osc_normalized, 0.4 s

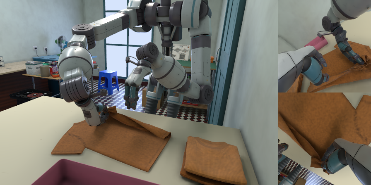R 589 -35 876, -94 -24 -24, 23 5 -97, 0, tips 22 51 152, 30 70 154, 6 69 153. L 564 107 943, 7 3 -100, -97 -22 -8, 26, tips 21 -35 153, 30 -81 155, 6 -81 154. Base. Camera 1207 520 1245, -82 -49 -31, -52 85 3

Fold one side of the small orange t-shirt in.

[0.000, 0.000, 0.000, 0.000, 0.000, 0.000, 1.00, 0.000, 0.000, 0.000, 0.000, 0.000, 0.000, 0.000, 0.000, 0.000, -0.060, -0.301, 0.007, 0.044, -0.219, 0.051, 0.56, 0.000, 0.000, 0.000, 0.000, 0.000, 0.000, 0.000, 0.000, 0.000, 0.000, 0.000, 0.000]
